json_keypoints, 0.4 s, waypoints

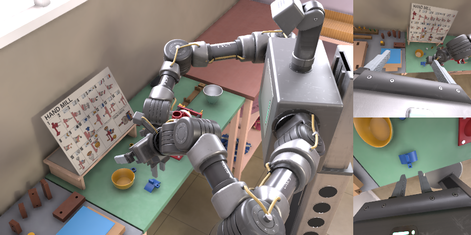R 484 59 785, -2 2 -100, -53 -85 -1, 32. L 511 273 1116, 60 -45 -66, -60 -80 0, 110. Base. Camera 318 1047 1908, 8 -75 -65, -99 -10 0
{"right": {"points": [486.7, 57.0, 905.0, 498.2, 81.4, 785.2, 470.4, 37.2, 784.9]}, "left": {"points": [438.7, 327.9, 1194.8, 471.7, 221.6, 1115.9, 550.1, 325.3, 1116.1]}, "base": [0.0, 0.0, 0.000]}

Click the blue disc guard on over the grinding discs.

{"right": {"points": [487.9, 65.0, 830.9, 501.3, 87.8, 711.0, 475.0, 42.7, 710.8]}, "left": {"points": [439.1, 326.7, 1195.0, 472.1, 220.4, 1116.0, 550.6, 324.0, 1116.3]}, "base": [-0.1, 0.0, -0.001]}
